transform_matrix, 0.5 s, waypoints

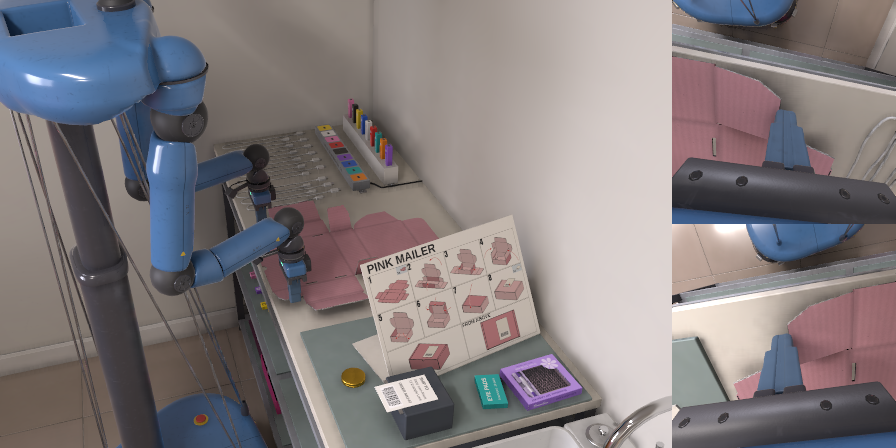R 321 -166 34, 0 -4 -100, 13 99 -4, 0. L 372 213 35, 1 5 -100, 13 99 5, 0. Base. Camera -220 -1601 1238, 35 76 -54, 90 -43 -2
right matrix: -0.991 0.132 0.000 0.321 0.132 0.990 -0.044 -0.166 -0.006 -0.043 -0.999 0.034; gripper: 0.000
left matrix: -0.992 0.130 0.009 0.372 0.130 0.990 0.046 0.213 -0.003 0.047 -0.999 0.035; gripper: 0.000
base: 0.000 0.000 0.000

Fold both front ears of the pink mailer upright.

right matrix: -0.991 0.130 -0.014 0.322 0.131 0.984 -0.122 -0.160 -0.002 -0.123 -0.992 0.061
left matrix: -0.991 0.130 0.018 0.371 0.131 0.984 0.124 0.206 -0.002 0.125 -0.992 0.062
